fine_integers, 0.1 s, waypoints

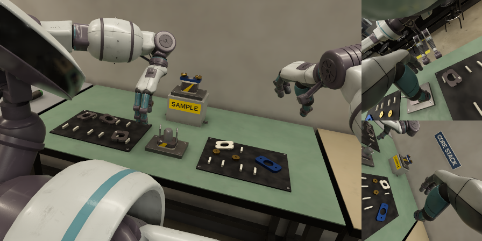R 717 -421 1143, 55 -14 -82, 66 68 32, 68, tips 21 14 153, 34 102 155, 9 102 155. L 710 46 990, -2 -1 -100, 99 16 -2, 79, tips 22 -8 154, 30 -108 155, 6 -107 155. Base. Camera -98 -341 1412, 86 27 -44, 34 -94 9
71728,-42059,114300,10604,23096,1392,6797,2118,1363,15320,3376,10175,15456,941,10225,15470,71043,4583,99046,-20321,-23922,331,7864,2159,-840,15351,2982,-10764,15474,598,-10725,15487,0,0,0

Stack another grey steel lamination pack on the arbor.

71730,-42086,114290,10613,23100,1371,6855,2106,1377,15321,3375,10197,15457,939,10237,15469,70273,9623,97046,-20152,-23970,397,7897,2167,-846,15348,2977,-10745,15472,602,-10746,15490,-6,15,-2
